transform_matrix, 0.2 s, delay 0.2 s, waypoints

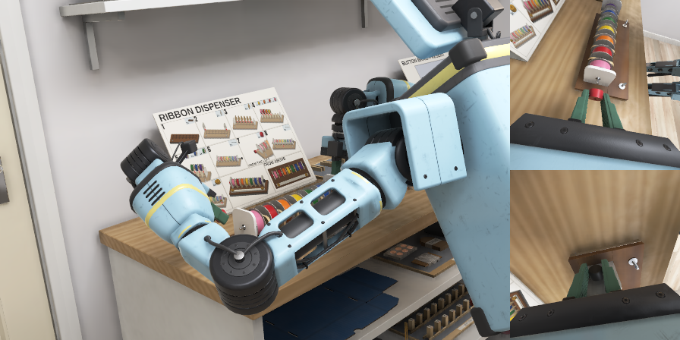R 477 104 58, -6 19 -98, -97 -25 1, 25. L 384 474 101, 18 -68 -71, -97 -26 1, 23. Base. Camera -693 900 523, 86 -42 -28, -46 -89 -8
right matrix: 0.247 -0.967 -0.058 0.477 -0.948 -0.254 0.192 0.104 -0.201 0.007 -0.980 0.058; gripper: 0.025
left matrix: 0.188 -0.966 0.178 0.384 -0.685 -0.259 -0.681 0.474 0.704 0.006 -0.710 0.101; gripper: 0.023
base: 0.000 0.000 0.000

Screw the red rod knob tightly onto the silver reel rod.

right matrix: 0.246 -0.967 -0.063 0.476 -0.948 -0.254 0.193 0.104 -0.202 0.012 -0.979 0.058; gripper: 0.014
left matrix: 0.191 -0.965 0.179 0.386 -0.685 -0.261 -0.680 0.467 0.703 0.008 -0.711 0.091; gripper: 0.012
